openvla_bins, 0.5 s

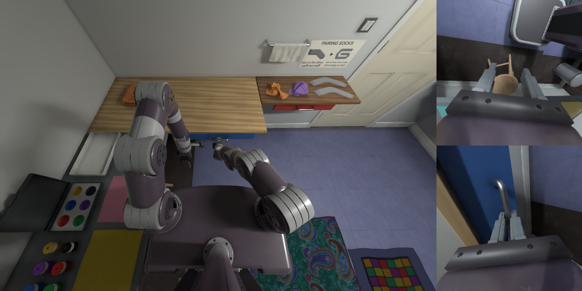R 6 -42 1117, 0 -46 89, 1 89 46, 12. L -172 91 842, 0 63 78, 0 78 -63, 54. Base. Head 0 60. Camera 1659, 0 -50 -87

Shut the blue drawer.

127 124 130 128 128 128 1 128 128 128 128 128 128 147 128 128 128 128 128
